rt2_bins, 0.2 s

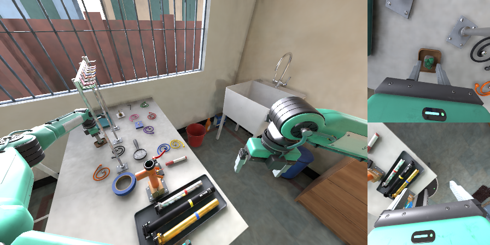R 377 -195 302, 0 0 -100, 0 -100 0, 110. L 657 669 41, 0 0 -100, -61 -79 0, 39. Base. Camera 141 12 665, 77 9 -63, 12 -99 0

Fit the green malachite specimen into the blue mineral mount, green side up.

0 128 128 128 128 128 128 0 128 128 120 128 128 128 164 128 128 128
